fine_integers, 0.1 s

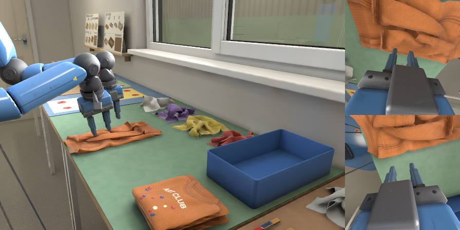R 399 -119 876, 17 19 -97, 98 -2 17, 39. L 502 43 853, 7 -1 -100, -100 0 -7, 31. Base. Camera 140 -965 1209, 51 80 -32, 84 -54 0
39907,-11854,87622,-21953,-21943,-4052,3887,50163,4337,85272,-21813,21926,-875,3070,0,0,0

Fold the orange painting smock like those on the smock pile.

38911,-10862,87302,-22023,-22051,-3608,3887,47091,4644,85241,-21840,21966,-989,3070,18,-15,-2
